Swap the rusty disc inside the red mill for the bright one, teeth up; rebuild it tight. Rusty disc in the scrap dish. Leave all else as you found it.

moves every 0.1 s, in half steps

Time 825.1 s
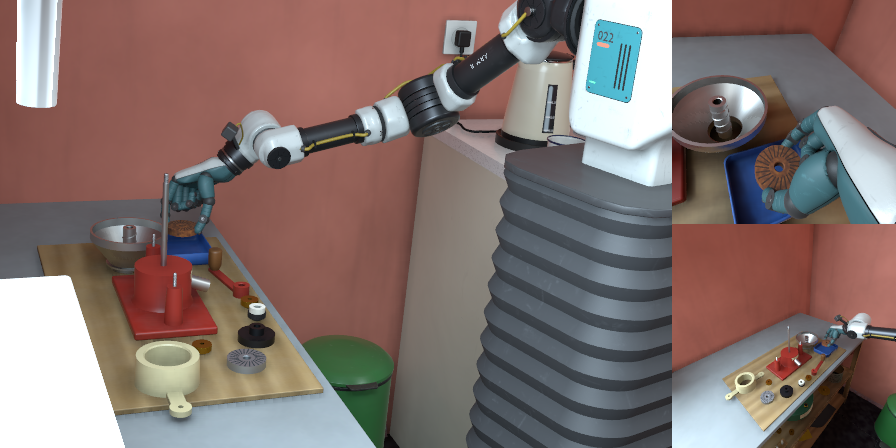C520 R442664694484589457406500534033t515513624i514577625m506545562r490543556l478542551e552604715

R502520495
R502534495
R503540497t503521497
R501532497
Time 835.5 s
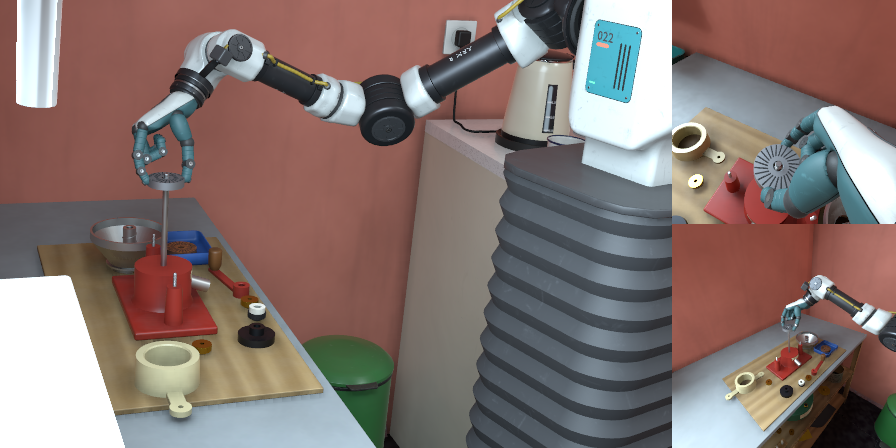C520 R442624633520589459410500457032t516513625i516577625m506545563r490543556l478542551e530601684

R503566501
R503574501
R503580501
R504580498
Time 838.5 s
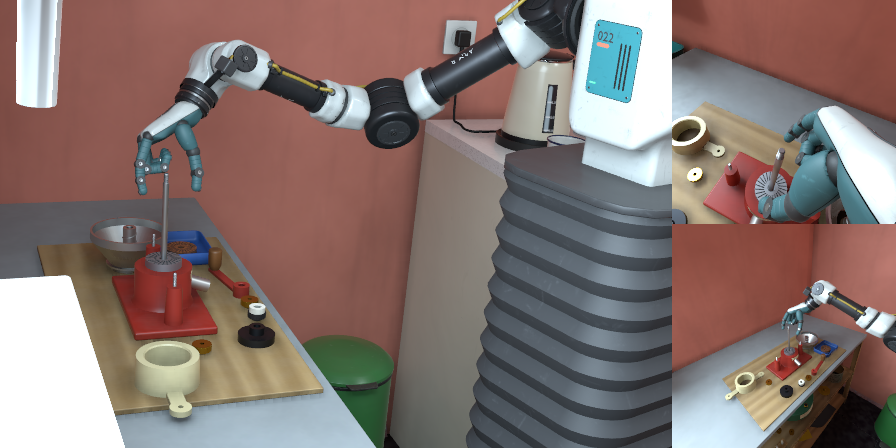C520 R444624635519589459410500457048t515504624i515590625m506544574r490540566l478539559e532602688

R549406529
R561434530
R569464525
R571504504
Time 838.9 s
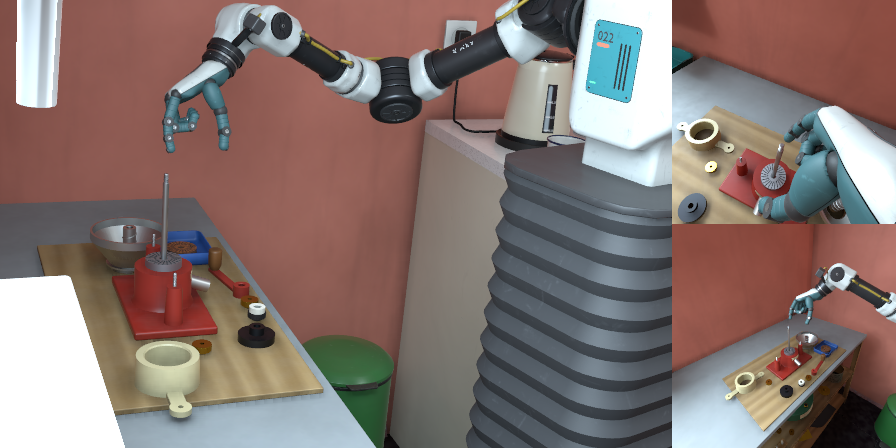C520 R455611641519589460410500457048t515504624i515590625m506544574r490540566l478539559e536595706

R567544480
R557574460
R546590450
R537594445
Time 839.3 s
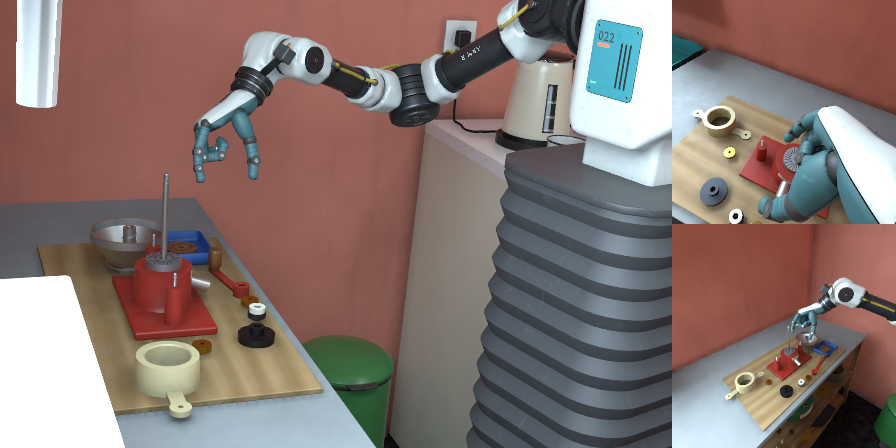C520 R467623635520589459410500457048t515504624i515590625m506544574r490540566l478539559e544601710

R535598444
R533598445
R535600444
R533596445
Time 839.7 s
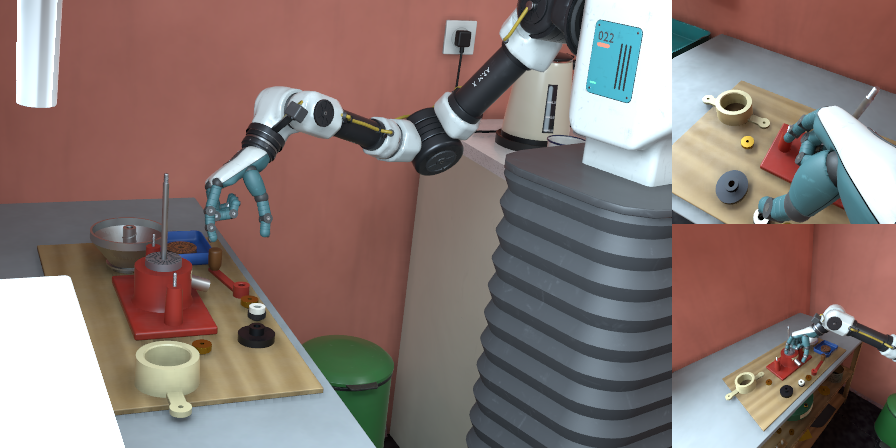C520 R474644624520589459410500457048t515504624i515590625m506544574r490540566l478539559e554618694

R535598446
R532594447
R531586452
R524568459
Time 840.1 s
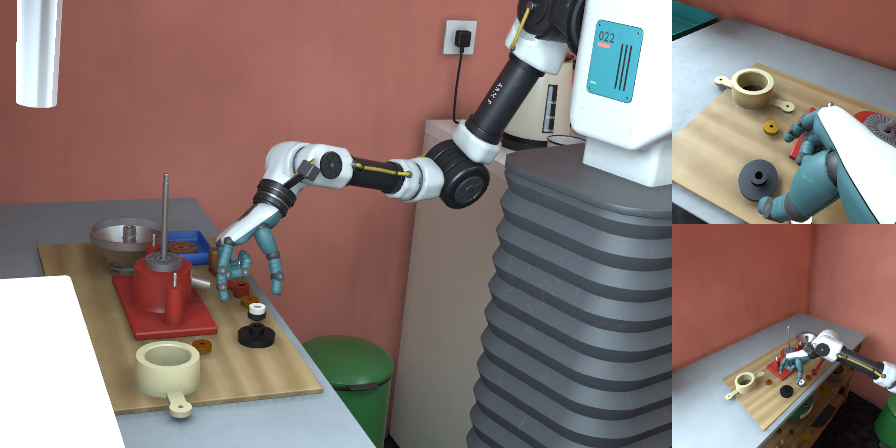C520 R480663614520589459410500457048t515504624i515590625m506544574r490540566l478539559e564627679

R517544473
R509524485
R506508493
hold
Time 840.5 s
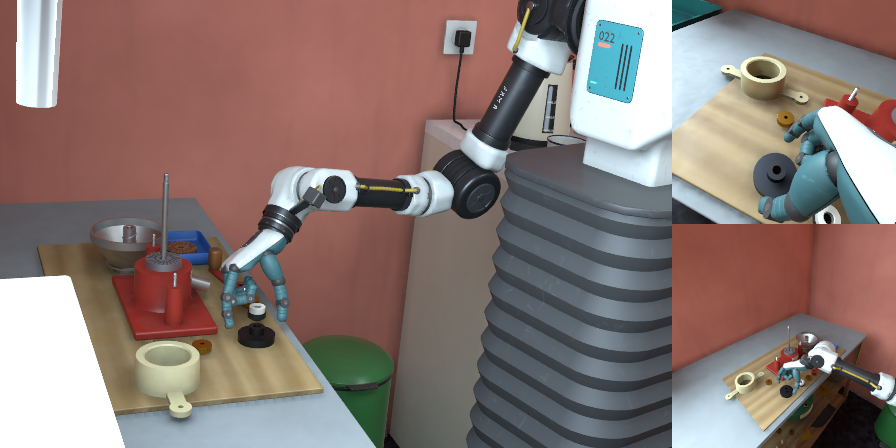C520 R482670610520589459410500457048t515504624i515590625m506544574r490540566l478539559e567629675

R502496499
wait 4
R500496500
hold
hold
R502498499
hold
R502500499
R504510498
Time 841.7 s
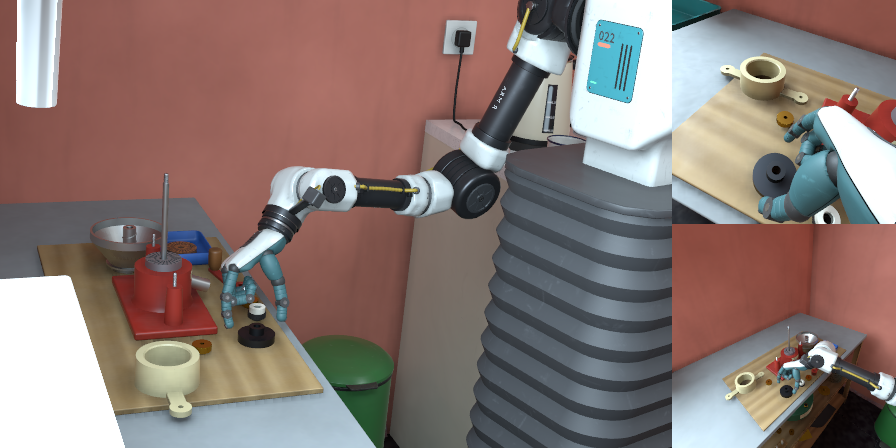C520 R482670610520589459410500457048t515504624i515590625m506544574r490540566l478539559e567629675

R504522498498500501500
R504528498
R504526498
R502514499
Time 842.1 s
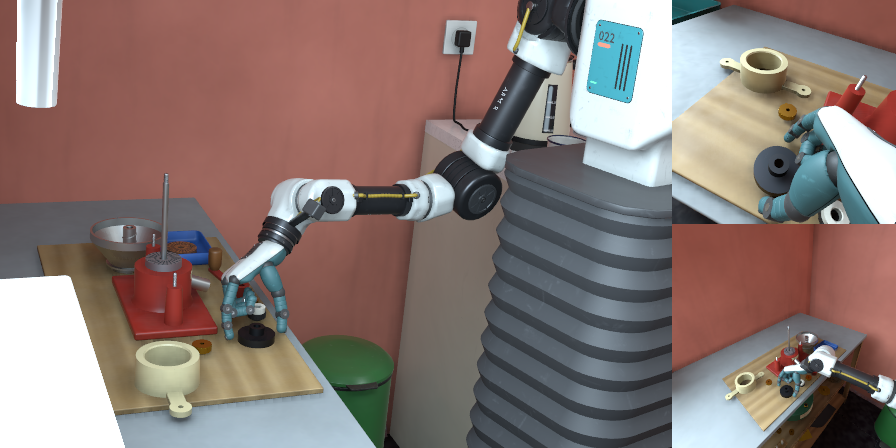C520 R482675610520589458410500457048t515504624i515590625m506544574r490540566l478539559e568629674

R502504499
hold
Rt500507500i500495500
Rt500513500i500489500
Ri500489500
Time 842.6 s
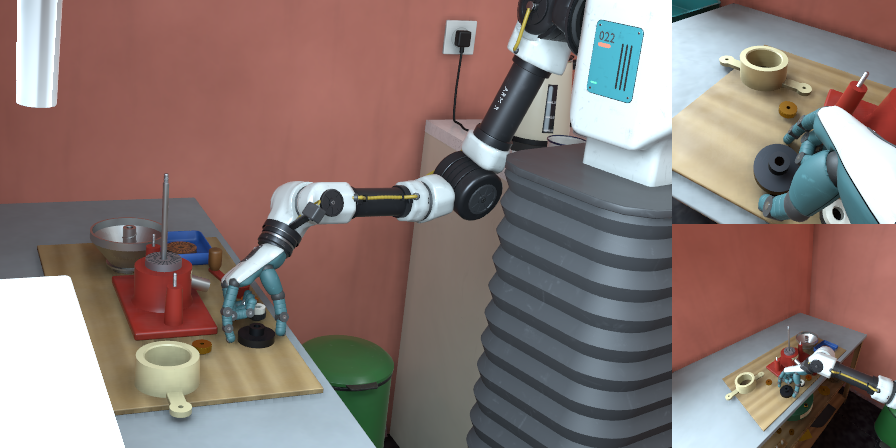C520 R482676610520589459410500457042t516508624i515586626m506544574r490540566l478539559e568629674

Rt499512500i500489500
Rt499501500i500498500
Rt500508499i501492499m500500498r500501498l501501499
Rt501516498i502484498m500500497r500500497l501501497
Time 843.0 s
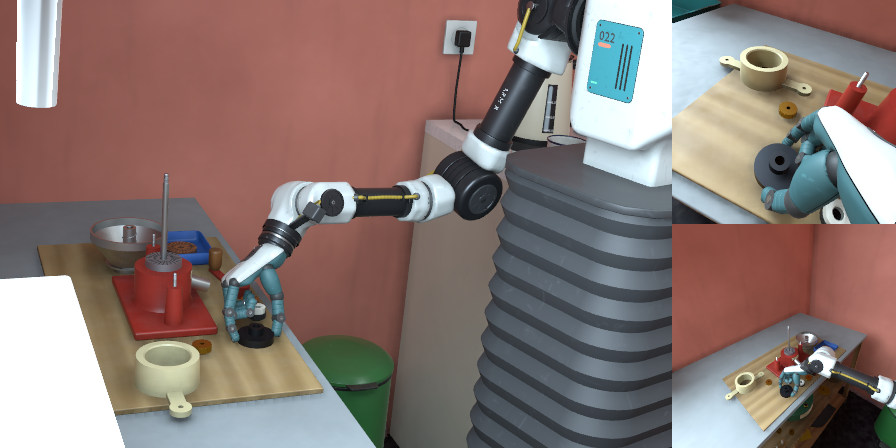C520 R482676610519589458410500457034t516513624i515580626m506544573r490540565l479539559e568629674

Rt500519497i502481497m500500497
Rt500521496i502479496m500500497r500500497
Rt500522496m500500497r500500497l500500498
Rm500500497l500500498
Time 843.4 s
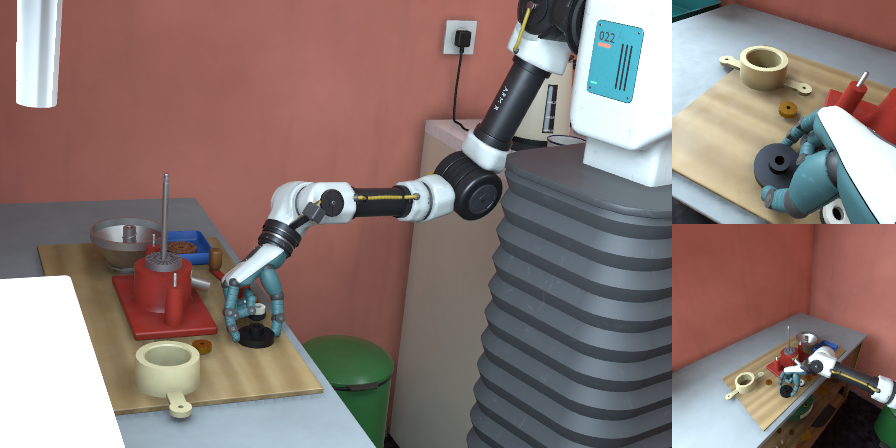C520 R482676610520589459410500457031t516515624i516579625m506544568r490540561l479540555e568629674

Rm500500497r500500497l500501498
hold
Rm500500497r500501497l500501498
R502490499
R500476500m500500497l500501498
R491448504501502502500m500501498r500501499
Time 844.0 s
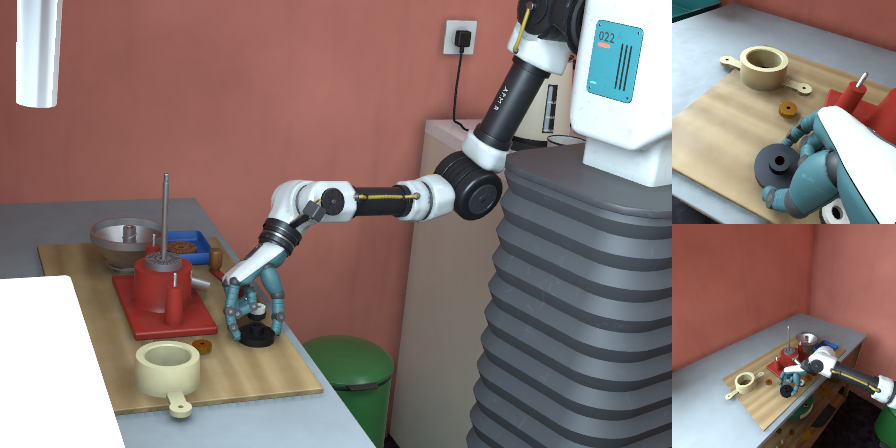C520 R482675610520589459410500457031t515515624i515579625m506544564r490541557l478541552e568629674

R479420511
R465398519500502500500
R458392524500504500500t503521496r499501499l500500499
R455390528
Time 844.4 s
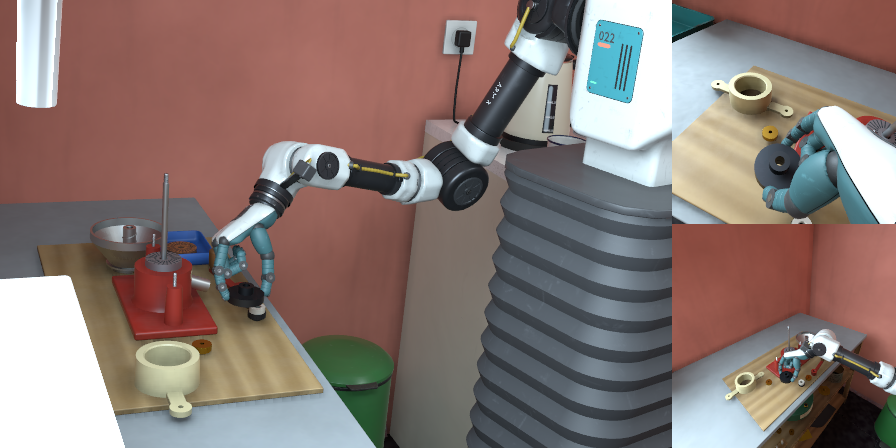C520 R476658614518589459409500459032t515515624i515579625m506545563r490542557l478542551e561626679

R454390529500504500500
R453390527
R453392527500504500500
R454394529
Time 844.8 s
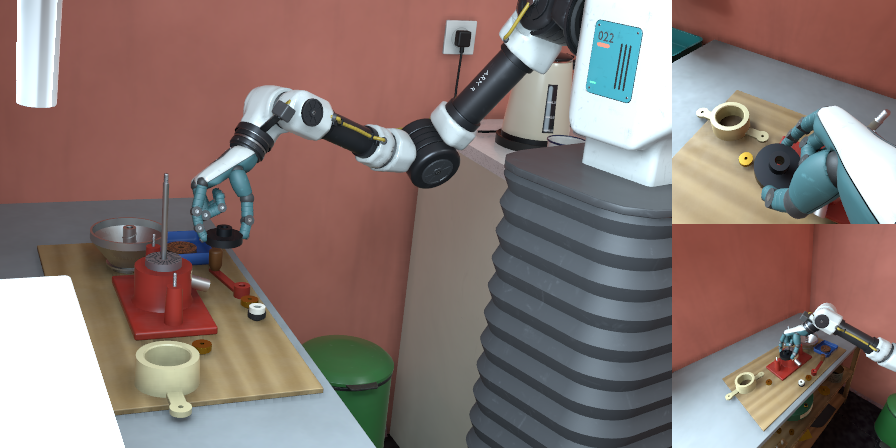C520 R466637619518589458408500461032t516515624i515579625m506545563r490542556l478542551e549618685

R450394530498504501500
R445402534498504501500
R439410539500504500500
R435432541500504500500
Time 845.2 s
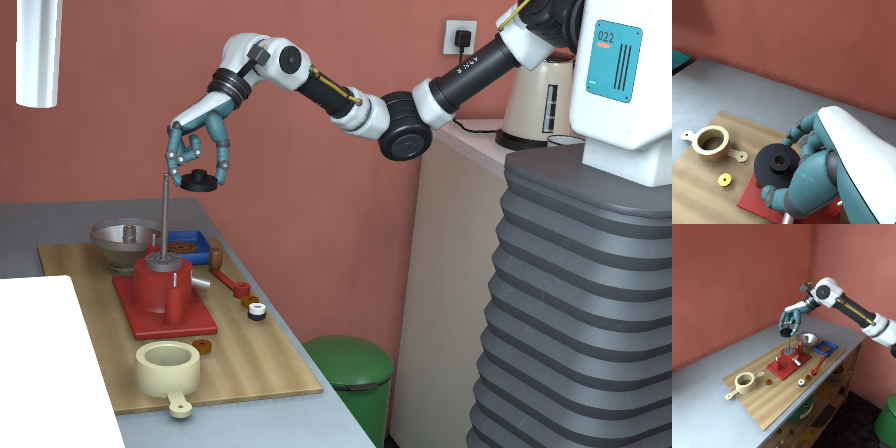C520 R454618626516589457407500464032t516515624i515579625m506545563r490542556l478542551e537607688

R434464539
R449494533500502500500
R467508521501502502500
R487512510
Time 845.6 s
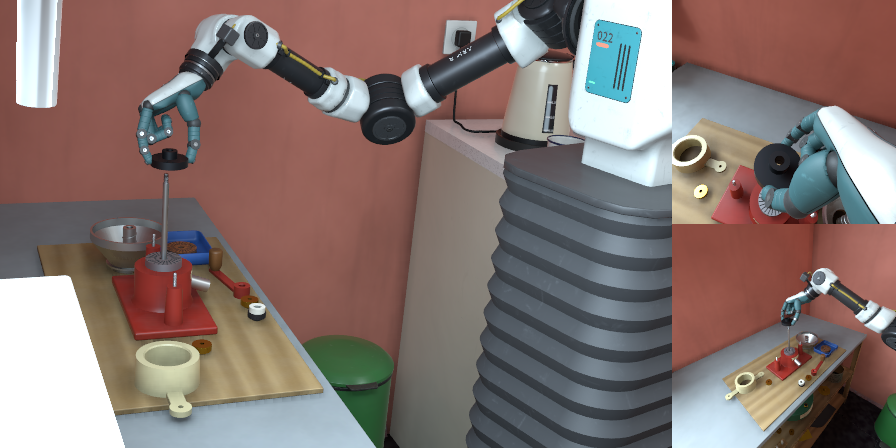C520 R443615633516589457406500465032t516515624i515579625m506545563r490542556l478542551e530601686

hold
hold
hold
hold
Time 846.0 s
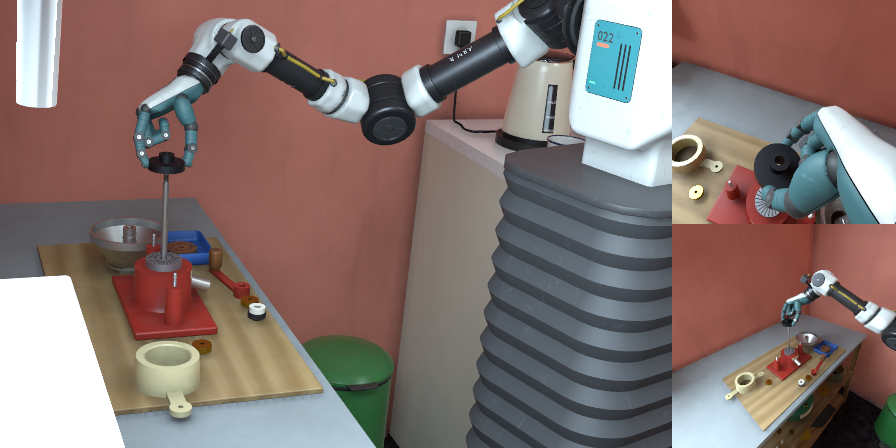C520 R443616633515589457406499465032t516515624i515579625m506545563r490542556l478542551e531601686

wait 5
R505498502
R506504504502500499500
R505510502
R504516500
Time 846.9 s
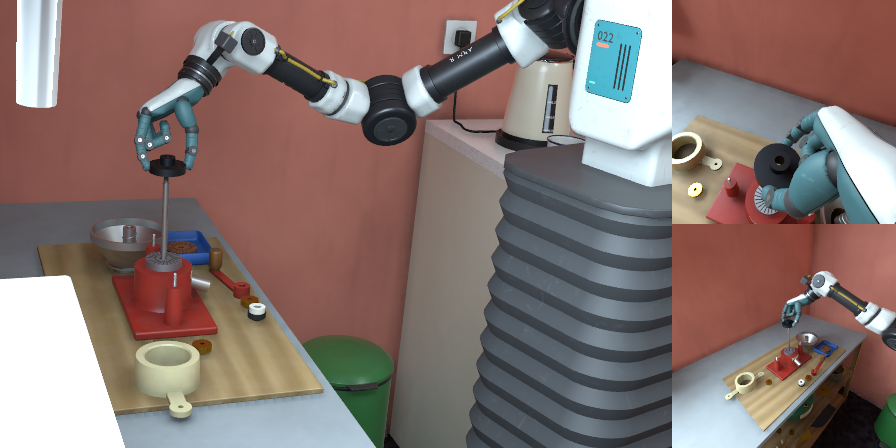C520 R443618634516589458406500465032t516515624i515579625m506545563r490542556l478542551e531602686

R504520498
R503524501
R503532501
R503546501
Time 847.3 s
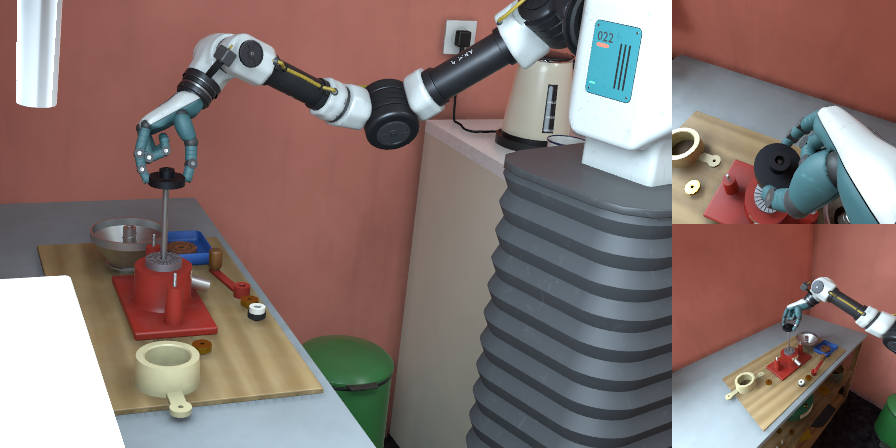C520 R443624634516589458406500465032t516515624i515579625m506545563r490542556l478542551e532603686

R504562498
R504570498
R504574500
R504574500
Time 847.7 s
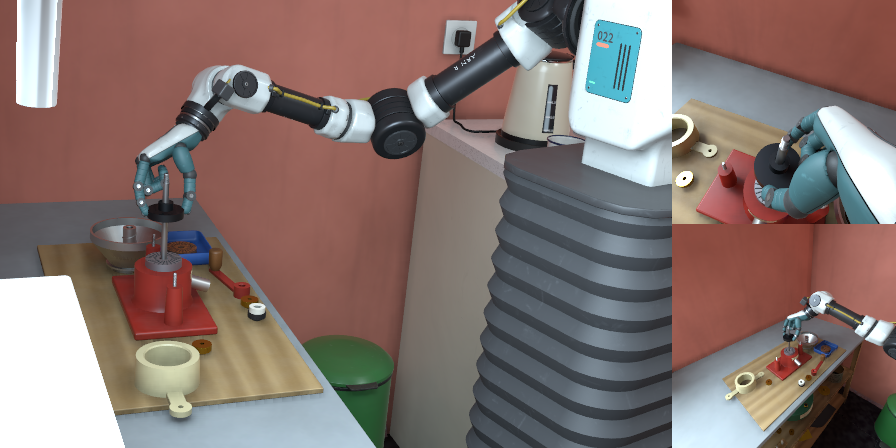C520 R443638634516589458406500465032t516515624i515579625m506545563r490542556l478542551e535607684

R504572500
R502562499
R502544499
R504526498
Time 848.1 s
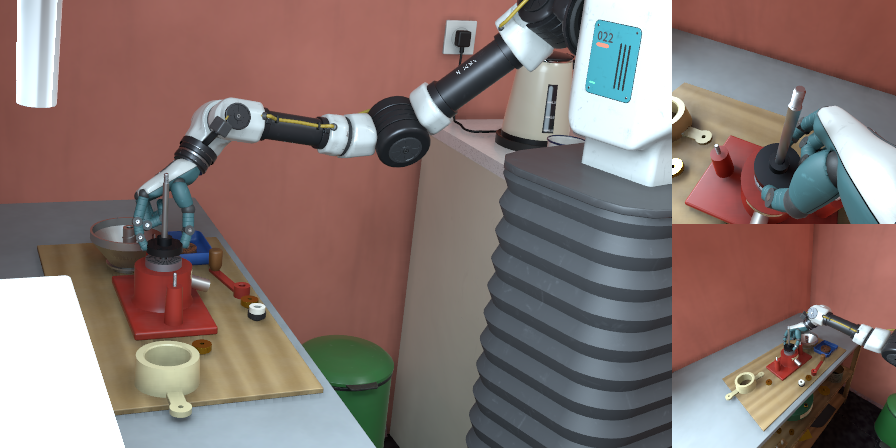C520 R443652634516589458406500465032t516515624i515579625m506545563r490542556l478542551e537609680

R504512498
R503504501
R503498501
hold
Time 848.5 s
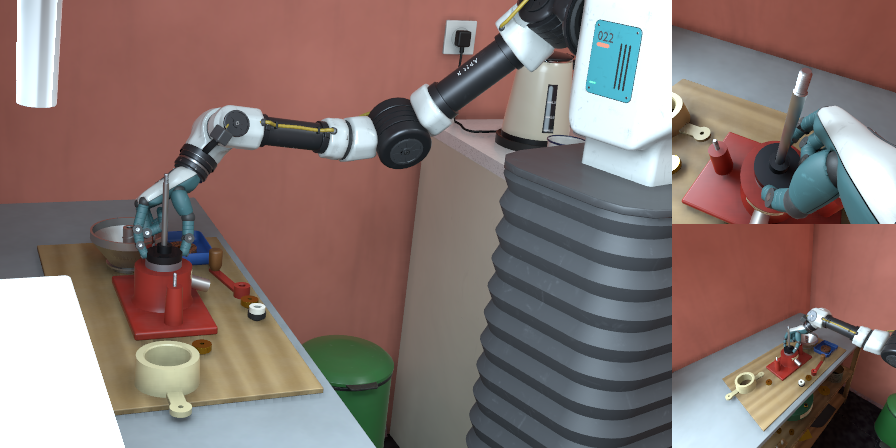C520 R443654634516589458406500465032t516515624i515579625m506545563r490542556l478542551e537610680

hold
Rt500511499i500489499
R504496498t499500500i500499500
Rt500498500i500502500
Rt500496500i500504500
Rt500490500i500510500m500499503r500499502l500499501
Rt499490500i500510500m500499506r501497503l501497503
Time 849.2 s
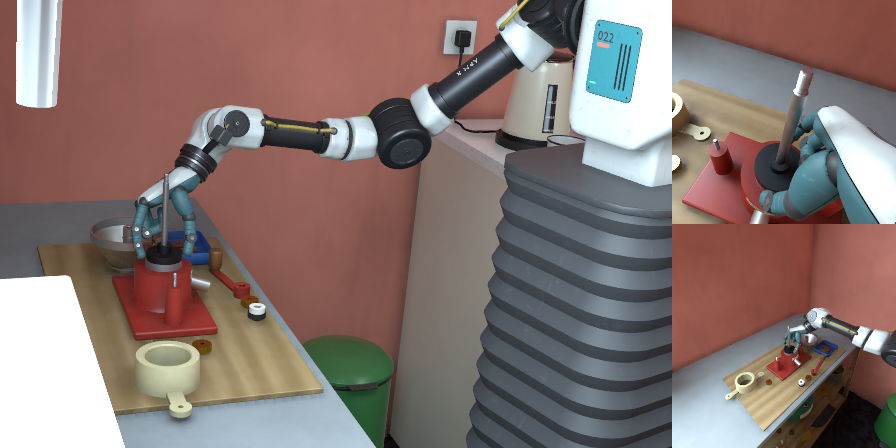C520 R443654634516589458406500465043t516508624i515587626m506544565r490542557l478541551e537610680

Rt499493500i500506500r500499506l501498505
Rt499498500i500501500m500500506r500499504
R503488501t500490500i500509500m500500505r500500503
R503474501t500485498i500515498m500500505r500500502l500501503
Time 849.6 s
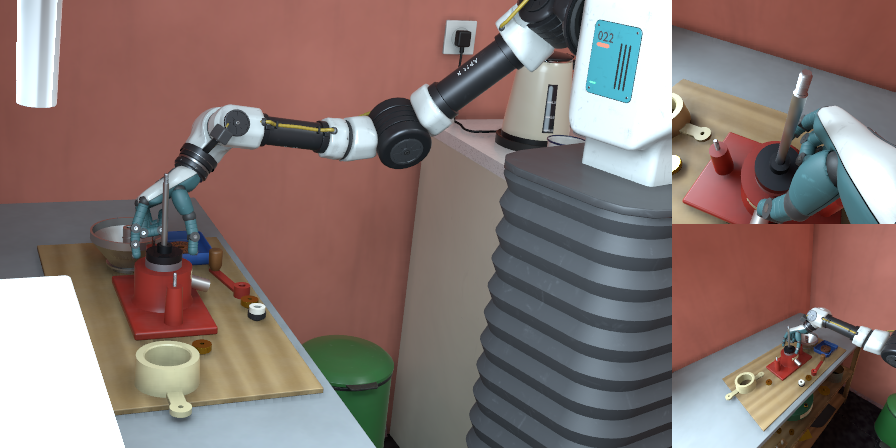C520 R443653634516589458406500465057t515498625i515596626m506544572r490540562l478539556e537610680

R502446499t500486498r500500502
R503418497t500493499r500500502l500500502
R500396496r500500502l500500501
R498388494r500500502
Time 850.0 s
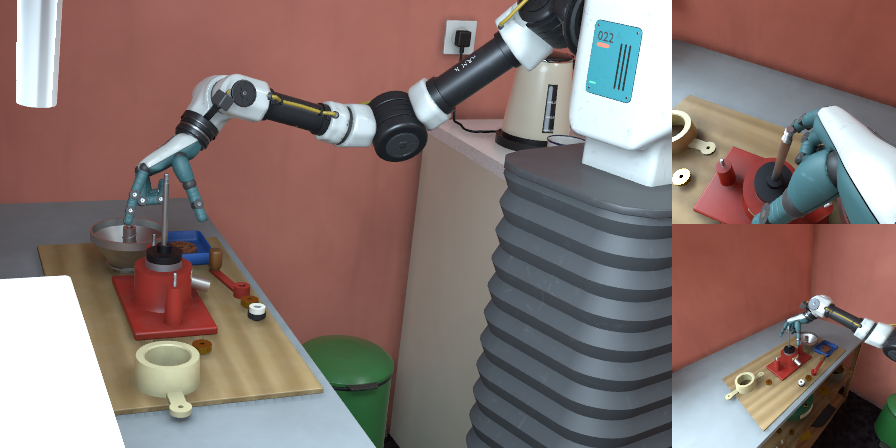C520 R443637633516589458406500465072t515488623i515605624m506544574r490540565l478540558e535607683

R491386489r500500502l501500501
R484388483
R476406473
R467436464l500499501
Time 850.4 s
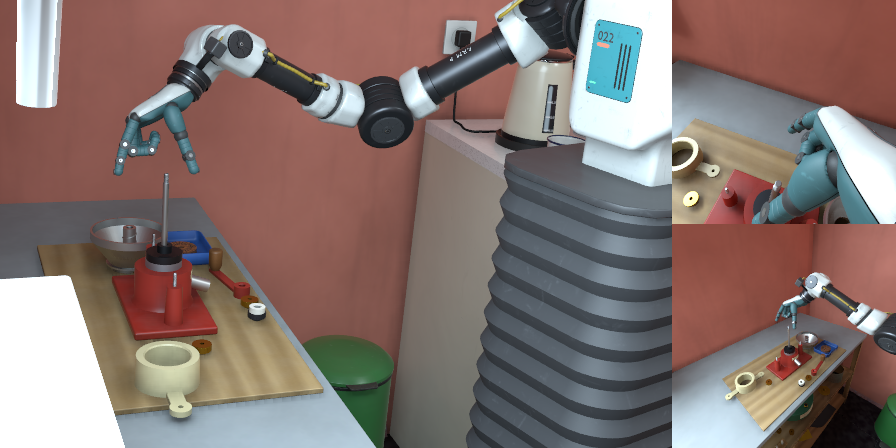C520 R438618630516589458406500465071t515488623i515605623m506544574r490540566l479540559e529601679

R461472449500502500500
R458502433
R472528419503502501500
R493548414
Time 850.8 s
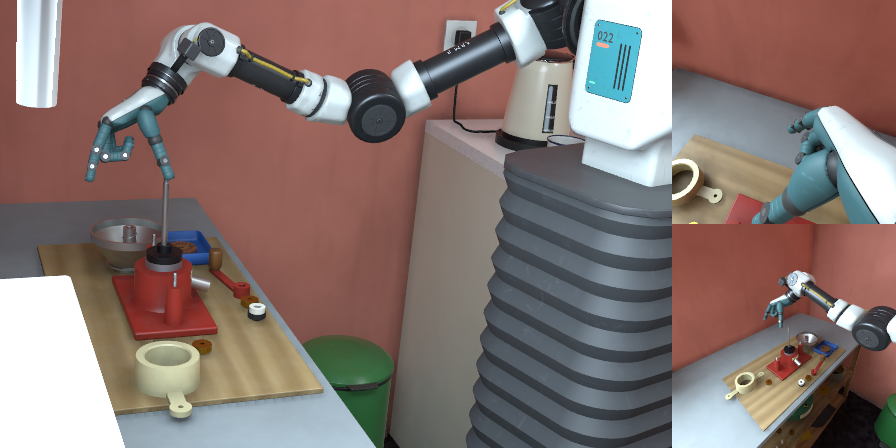C520 R431620616516589458406501466071t515488623i515605623m506544574r490540566l479539560e523595662

R516562415
R531568419501502502500
R539570423
R544570425501502502500
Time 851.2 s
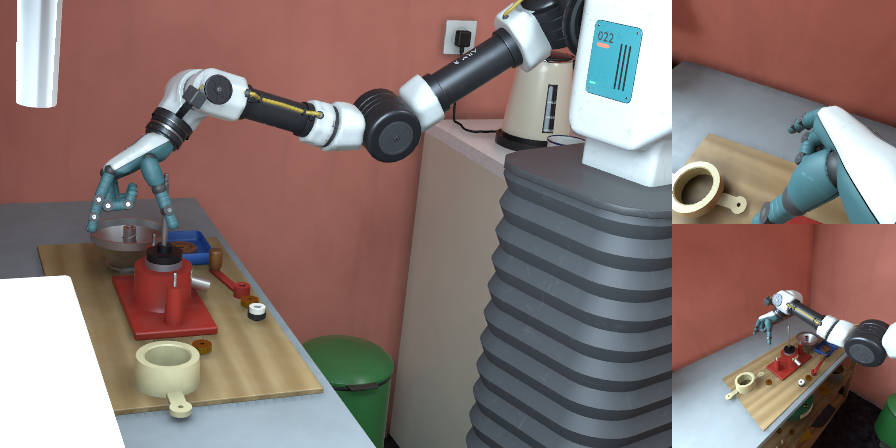C520 R436634600515590458406500467071t515488623i515605623m506544574r490540566l479539560e528600651

R546572426501502502500
R547572427501502502500
R545570428503502501500
R547572427
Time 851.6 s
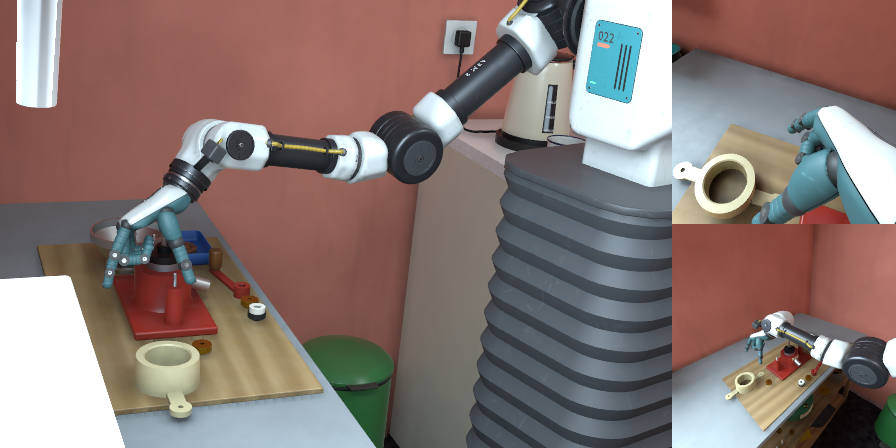C520 R445649585514590460405500468071t515488623i515605623m506544574r490540566l479539560e536606642

R546566430
R541560439501502502500
R531546452
R524532466
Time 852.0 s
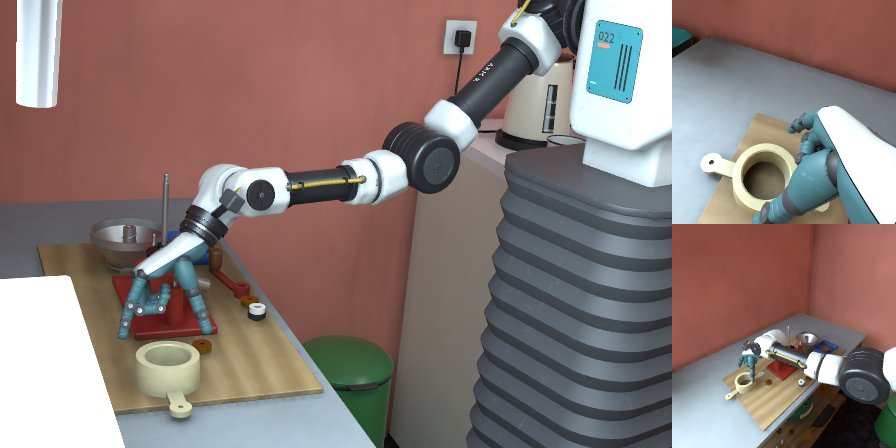C520 R453661574513591460405500469071t515488623i515605623m506544574r490540566l479539560e542607634

R512514482
R508504492
hold
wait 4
R502496499
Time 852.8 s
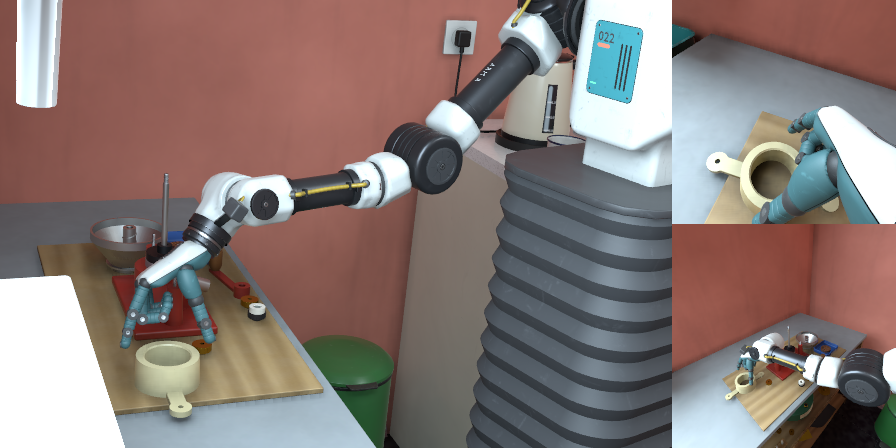C520 R454663572513591460405500469071t515488623i515605623m506544574r490540566l479539560e543607633

R502502499
R502516499500502500500
R504526498
R503526497
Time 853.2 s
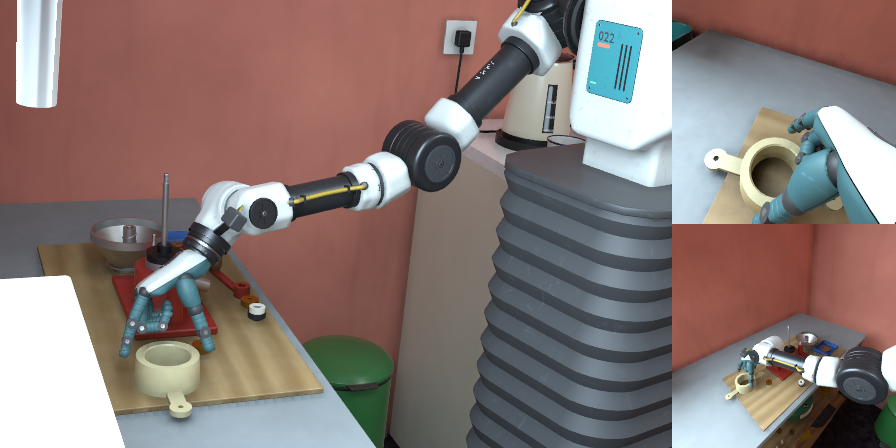C520 R453667572513591460405500470071t515488623i515605623m506544574r490540566l479539560e542606632

R502518499
R503508501
hold
hold
Rt500511501i500489502
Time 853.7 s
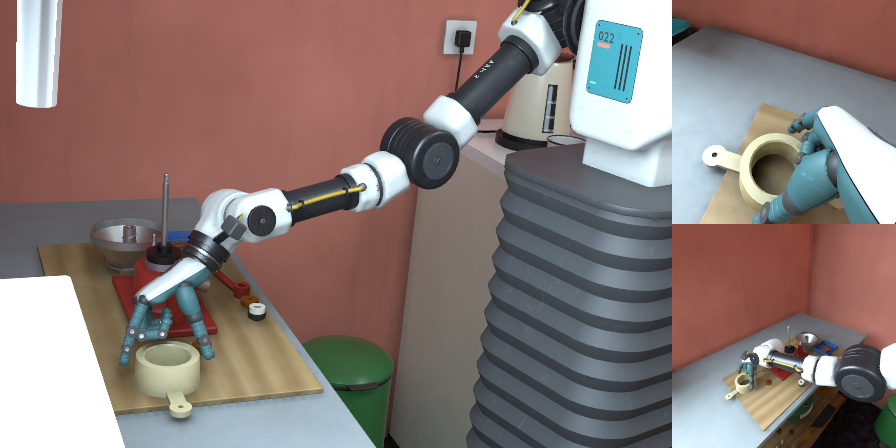C520 R453669572513591460405500470071t515488623i515605623m506544574r490540566l479539560e541605631

hold
Rt500514500i500490501
Rt500499500i500494500
Rt500510502i500489502m500500499r500500499l500500499
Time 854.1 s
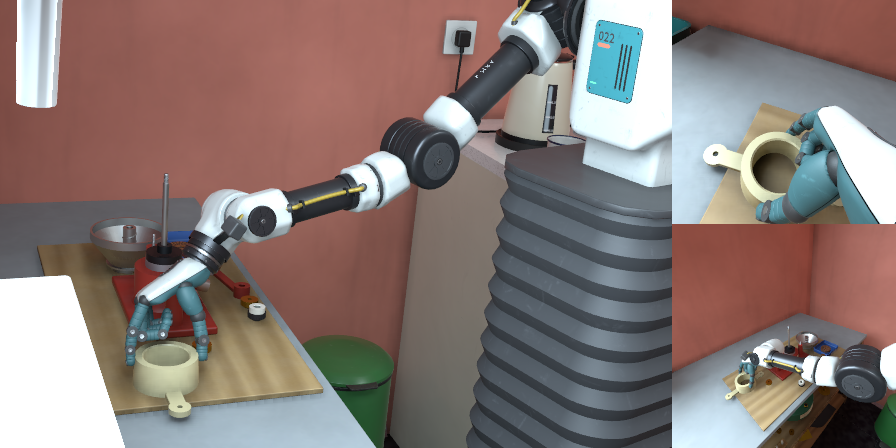C520 R454669572513591460405500470058t515498624i515597625m506544574r490540566l479539560e541605631

Rt500521502i501476502m500500497r500500497l501500497
Rt501534500i502469500
Rm500500497r500500497l501501497
Rm500500497r500500497l501501497
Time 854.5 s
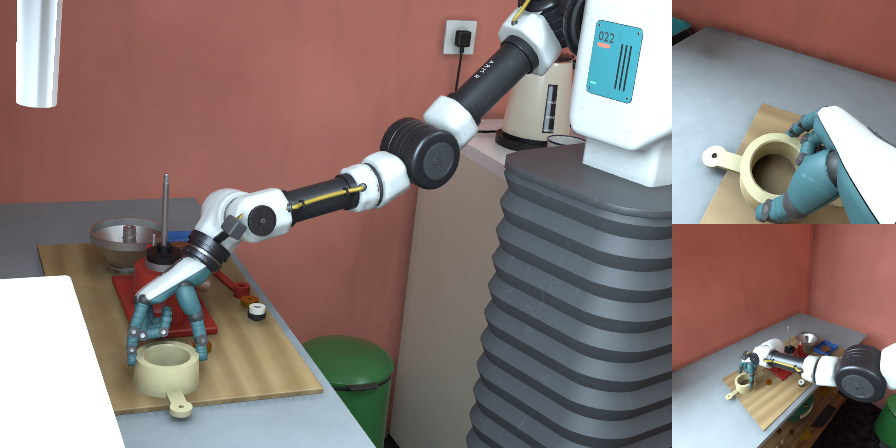C520 R453669572513591460405500470056t515498625i515594626m506544571r490540563l479539557e541605631

Ri502469499m500500497r500500497
Rm500500497r500500497l500500498
Rm500500497r500500497l500500498
hold
R504494498m500500497r500501498l500501498
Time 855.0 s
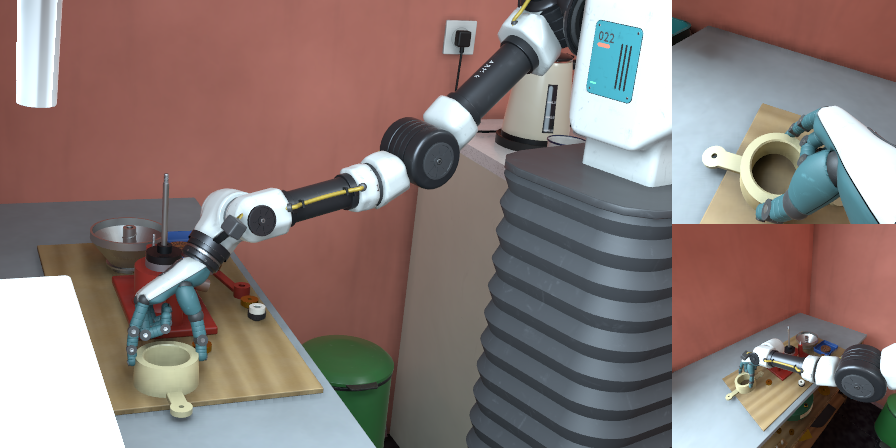C520 R453669572513591460405500470056t515498625i515594626m506544566r490540559l479540553e541605631

R503482501
R502464504t502531500m500500497r500501498
R493434518
R487412536t504531500m500501498r499501499l500501499
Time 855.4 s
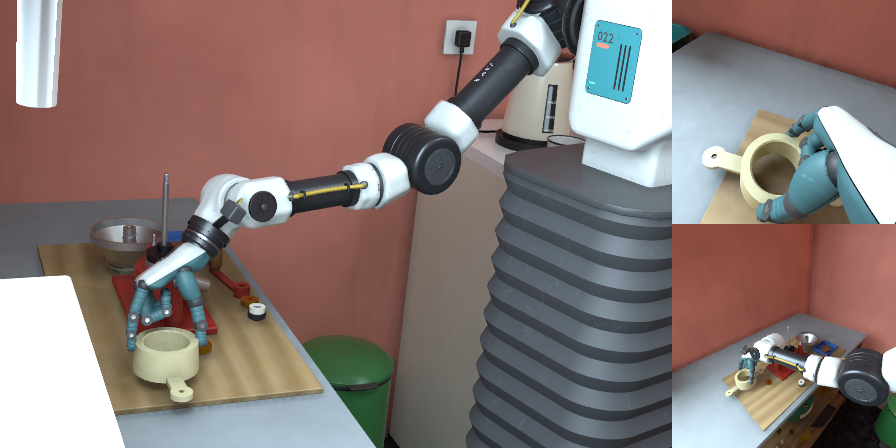C520 R452662574513591460405500470056t514498625i515594626m506544563r491541557l479541552e543607633

R481398552
R480396559
R476396560r500502499
R477400562
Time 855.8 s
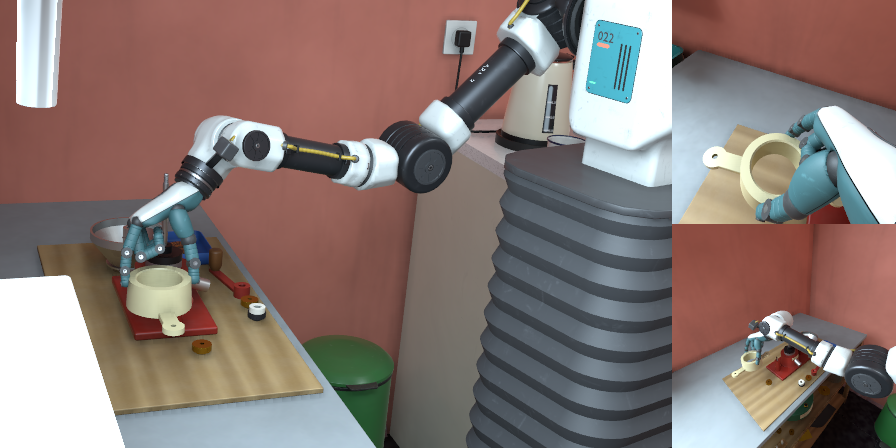C520 R448643586513591460405500470057t515498625i515594626m506545562r490542556l478542551e540609641

R477400562500502500500
R477402562
R477402562
R477402564
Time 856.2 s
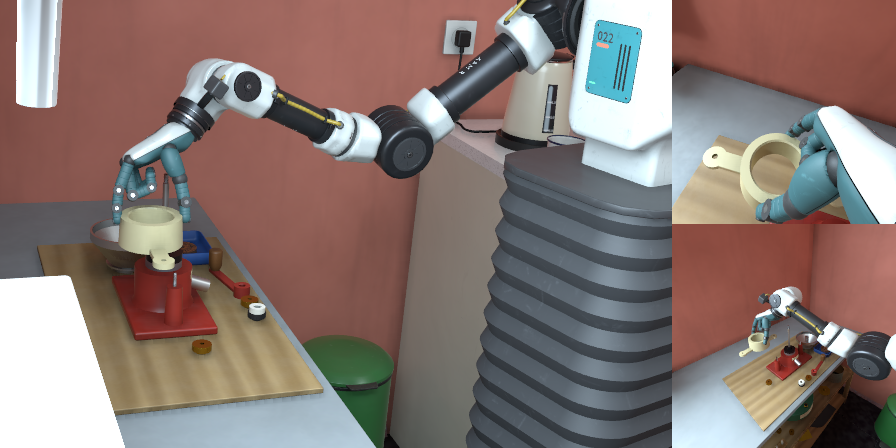C520 R442624599512591460404500471057t515498625i515594626m506545562r490543556l478542551e534606649

R481406567
R484410574
R492424584
R501438593
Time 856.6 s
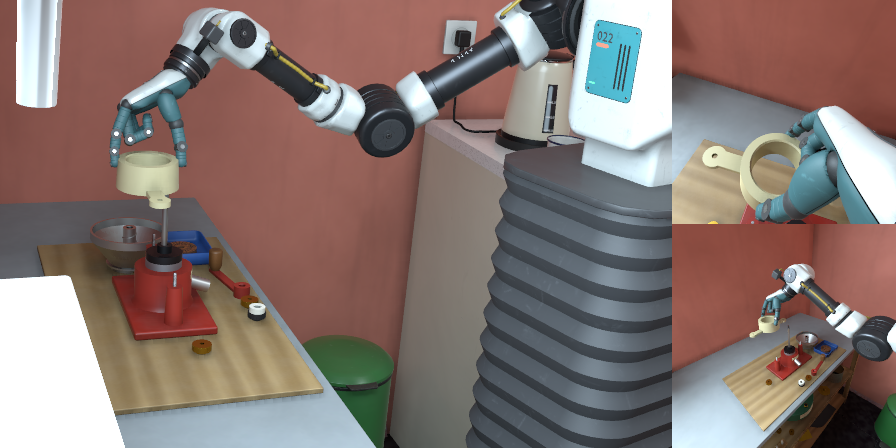C520 R439609614512591460404500471057t515498625i515594626m506545562r490543556l478542551e527600660

R513470597
R522496593
R525520574
R519530550
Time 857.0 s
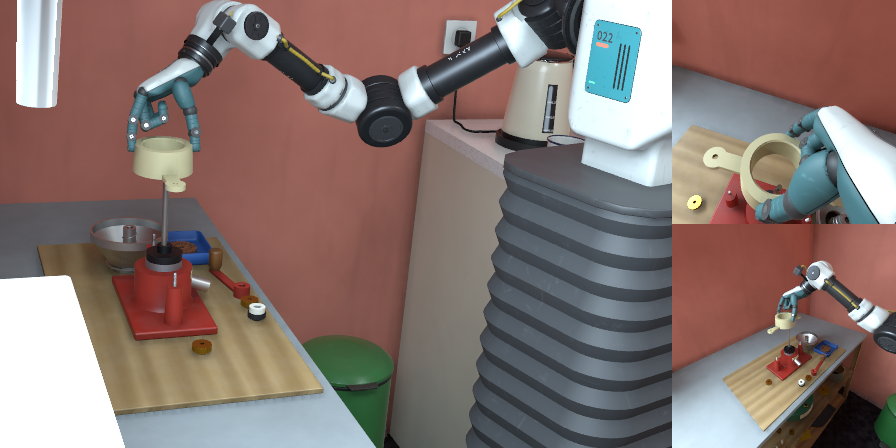C520 R442610631512591460404500471057t515498625i515594626m506545562r490543556l478542551e529600680

R510546524
R505564507500502500500
R504578498
R503582501
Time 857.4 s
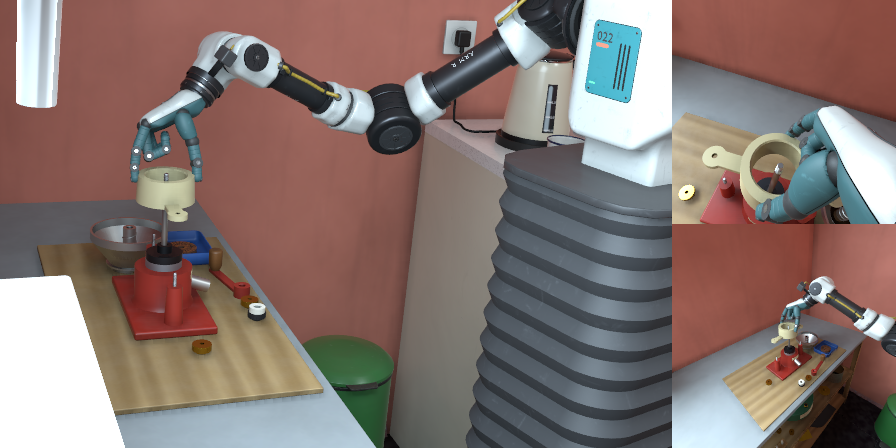C520 R443624633512591460404500472057t515498625i515594626m506545562r490543556l478542551e533605684

R503580503500500500500
R503572501
R504554500
R504530498
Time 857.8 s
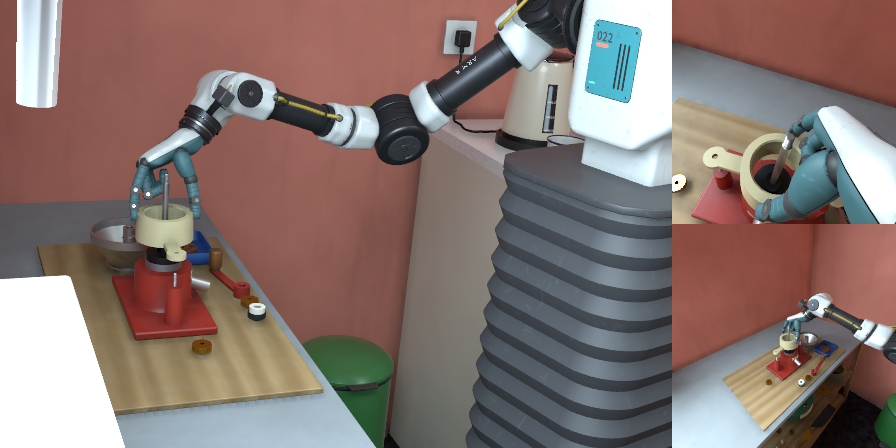C520 R443639633512591459404500471056t515498625i515594626m506545562r490543556l478542551e536609682

R503510501
R503498501
hold
hold
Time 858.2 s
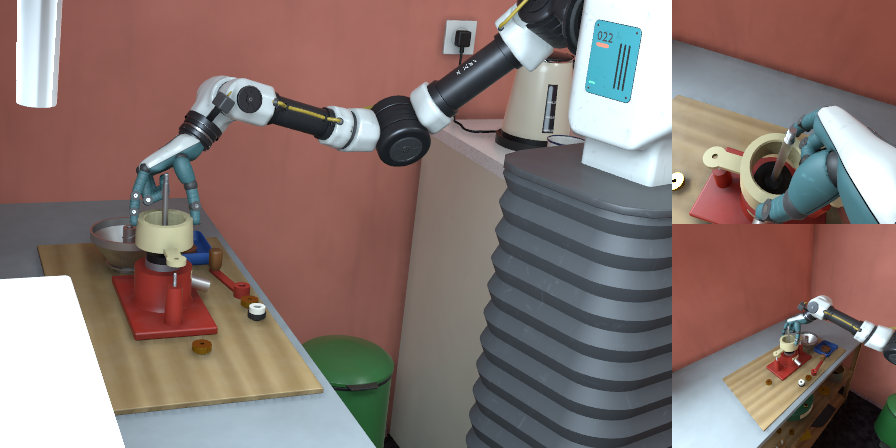C520 R443640633512591460404500471057t515498625i515594626m506545562r490543556l478542551e537609682

R502496499
R503500501498502501500
R504504500
R505508502499502503500
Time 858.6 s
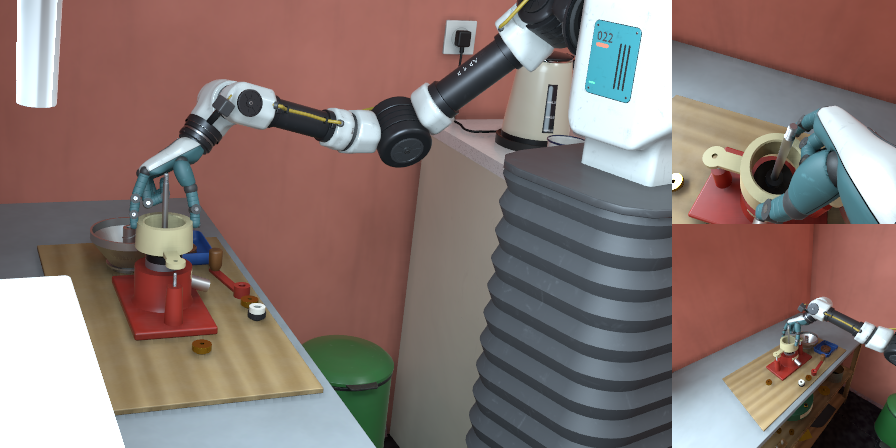C520 R443642633512590459404500472057t515498625i515594626m506545562r490543556l478542551e538610682

R504512500499502503500
R504518500
R504520500
R502520499
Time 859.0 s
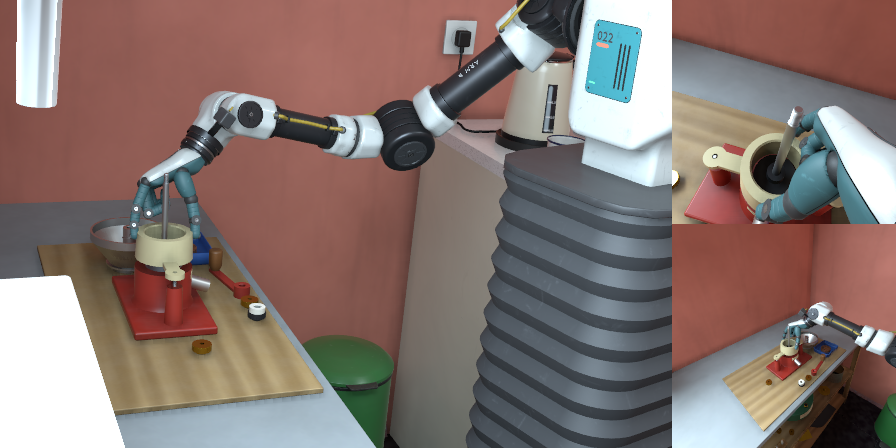C520 R443647634510590458404499473057t515498625i515594626m506545562r490543556l478542551e539611682

R502514499
R502508499
R503502501
R504500500
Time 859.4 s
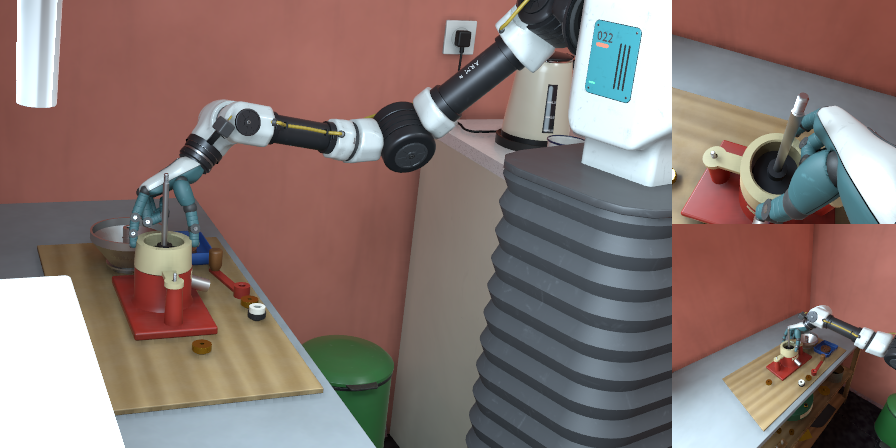C520 R442650634511590458404499473057t515498625i515594626m506545562r490543556l478542551e539611681

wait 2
R504498498t502524501i501477501
Rt500508501i500492501
Rt500499500i500501500
R503496501t500497500i500503500
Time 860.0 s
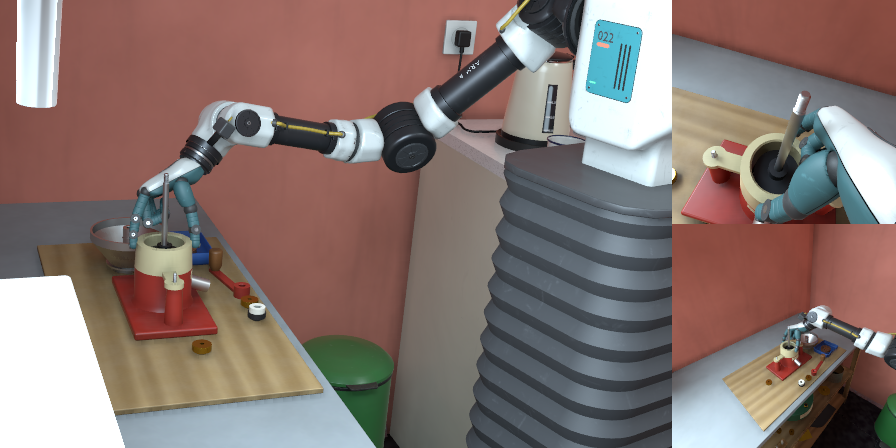C520 R443650633511590458404499473058t515497625i514595626m506545562r490543556l478542551e539612681

Rt500495500i500505500
Rt500492498i501509498m500499505r500498504l501498502
Rm500498507r500499504l501498506
Rt500497499m500499509r500498507l500499504
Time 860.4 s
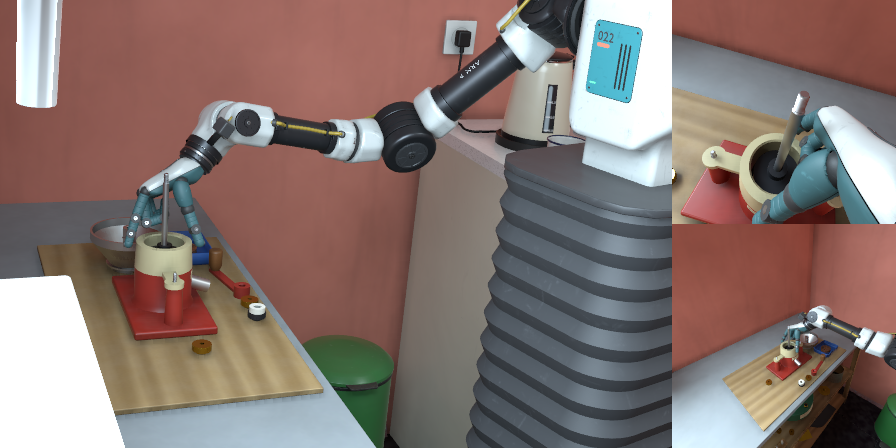C520 R442650634510590458404499473070t515489623i515604624m506544567r490542559l479540553e539611681

Rm500500506r500500504l500499503
Rm500500505r500500503l500500502
Rr500500502
Rr500500502l500500502
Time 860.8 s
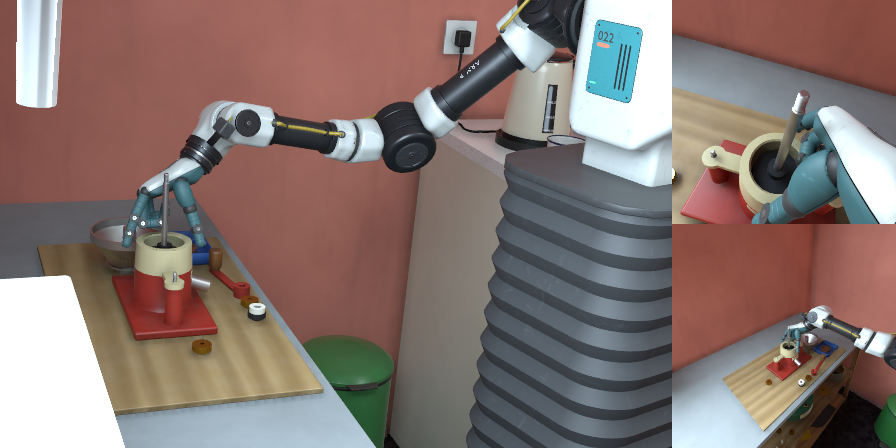C520 R443650634510590458404499473071t515488623i515606624m506543574r490541564l478540558e539611681

Rr500500502
Rr500500502l500500502
Rr500499501
Rr500499501l501500501
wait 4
R504494498t500510501i500490502
R504478498t500516501i500482502
R504458498t500515501i500483501
